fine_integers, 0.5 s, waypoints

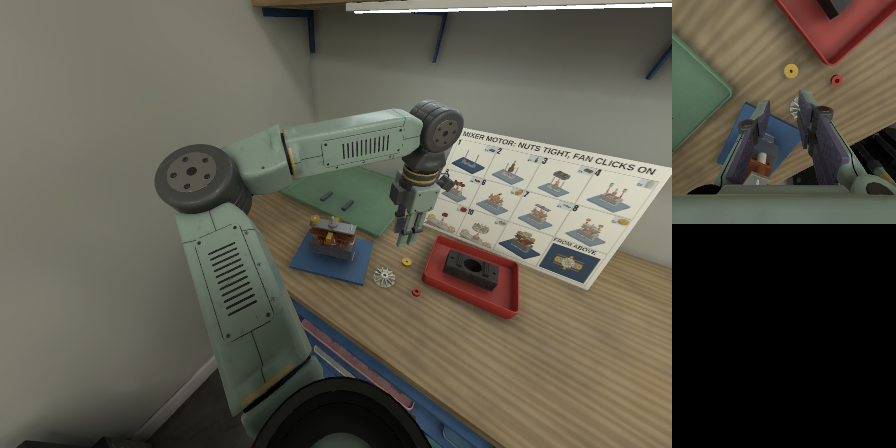R 633 -135 975, 0 0 -100, -96 -29 0, 33. Base. Head 3 42. Camera 240 4 1349, 74 4 -67, 5 -100 0
63271,-13504,97537,-25246,18679,95,3331,0,0,0,522,7324

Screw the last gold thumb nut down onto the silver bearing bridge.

62911,-16573,90867,-28919,12212,-26,3332,-54,-14,0,541,7234
